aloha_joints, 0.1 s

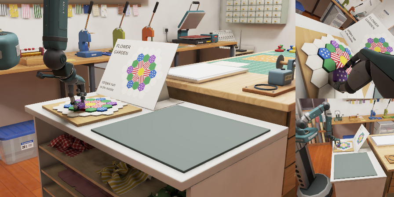R joints -44 57 132 -53 -4, 358 300 54, 11 5 -99, 68 73 11, 25, tips 15 19 125, 15 72 126, 7 44 65. Torso joints 748. Base. Camera 137 -961 399, 36 90 -25, 92 -38 -1
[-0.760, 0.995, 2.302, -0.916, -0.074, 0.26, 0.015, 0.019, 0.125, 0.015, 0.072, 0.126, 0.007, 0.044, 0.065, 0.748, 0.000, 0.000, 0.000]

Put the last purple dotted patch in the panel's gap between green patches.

[-0.759, 0.997, 2.299, -0.911, -0.066, 0.09, 0.016, 0.027, 0.124, 0.016, 0.066, 0.124, 0.007, 0.044, 0.065, 0.748, 0.000, 0.000, 0.000]
